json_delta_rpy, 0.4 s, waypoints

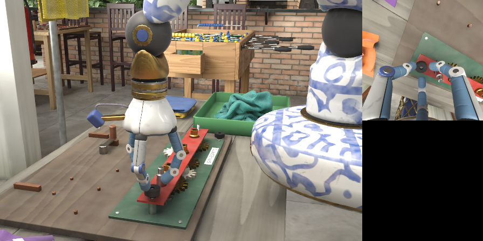R 391 195 95, 1 0 -100, -2 -100 0, 33, tips 0 -24 146, 20 13 146, -23 11 146. Base. Camera 170 784 397, 26 -92 -30, -96 -27 0

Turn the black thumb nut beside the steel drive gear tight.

{"arm": {"position": {"x": -0.2, "y": 0.5, "z": 0.9}, "rotation": {"roll": -0.2, "pitch": 0.0, "yaw": 55.2}, "grip": 0.24, "thumb": {"thumb_x": 0.0, "thumb_y": -1.0, "thumb_z": 0.0}, "index": {"index_x": 2.0, "index_y": 0.0, "index_z": 0.0}, "middle": {"middle_x": 0.1, "middle_y": 0.0, "middle_z": 0.5}}, "base": {"forward": 0.0, "left": 0.1, "turn_left": 0.0}}
